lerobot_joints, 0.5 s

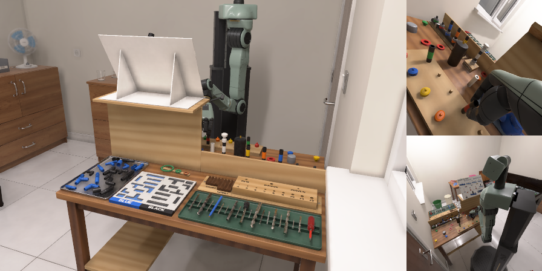R joints 49 -7 133 24 -96 -33, 392 -215 68, 0 0 -100, 99 -12 0, 4, tips 19 40 149, 21 73 150, 8 53 89, -13 48 80. Torso joints 610. Base. Camera 1927 -451 642, -93 13 -35, 13 99 2
{"j1.pos": 49.4, "j2.pos": -6.7, "j3.pos": 132.7, "j4.pos": 24.0, "j5.pos": -96.3, "j6.pos": -33.3, "grip.pos": 3, "thumb_x.pos": 19.3, "thumb_y.pos": 39.7, "thumb_z.pos": 149.0, "index_x.pos": 21.4, "index_y.pos": 72.8, "index_z.pos": 150.4, "middle_x.pos": 8.3, "middle_y.pos": 52.7, "middle_z.pos": 89.3, "ring_x.pos": -13.3, "ring_y.pos": 48.1, "ring_z.pos": 79.7, "t1.pos": 610.4, "forward.pos": 0.0, "left.pos": 0.0, "turn_left.pos": 0.0}

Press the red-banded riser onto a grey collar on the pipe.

{"j1.pos": 49.4, "j2.pos": -5.9, "j3.pos": 133.7, "j4.pos": 24.0, "j5.pos": -98.0, "j6.pos": -32.6, "grip.pos": 0, "thumb_x.pos": 21.2, "thumb_y.pos": 52.2, "thumb_z.pos": 145.3, "index_x.pos": 23.1, "index_y.pos": 61.2, "index_z.pos": 146.3, "middle_x.pos": 8.3, "middle_y.pos": 52.2, "middle_z.pos": 84.4, "ring_x.pos": -13.3, "ring_y.pos": 48.4, "ring_z.pos": 74.7, "t1.pos": 610.4, "forward.pos": 0.0, "left.pos": 0.0, "turn_left.pos": 0.0}
